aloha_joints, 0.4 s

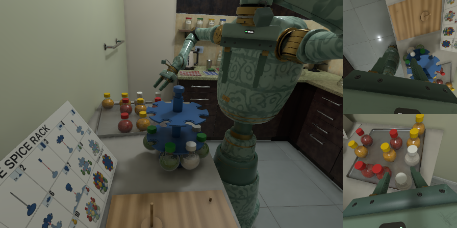R joints 18 92 -56 130 8 -32 -91, 394 -356 136, 73 20 -66, 26 -96 1, 56. L joints 113 68 -86 98 156 -142 -45, 422 403 391, 1 -1 -100, 75 -66 1, 60. Torso joints 417. Base. Camera 738 778 510, -33 -84 -42, -94 34 4
[1.964, 1.195, -1.499, 1.714, 2.717, -2.473, -0.777, 0.55, 0.315, 1.601, -0.981, 2.272, 0.140, -0.555, -1.594, 0.51, 0.417, 0.000, 0.000, 0.000]

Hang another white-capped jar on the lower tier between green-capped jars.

[1.964, 1.195, -1.499, 1.714, 2.717, -2.473, -0.778, 0.55, 0.286, 1.522, -1.005, 2.209, 0.046, -0.560, -1.561, 0.51, 0.417, 0.000, 0.000, 0.000]
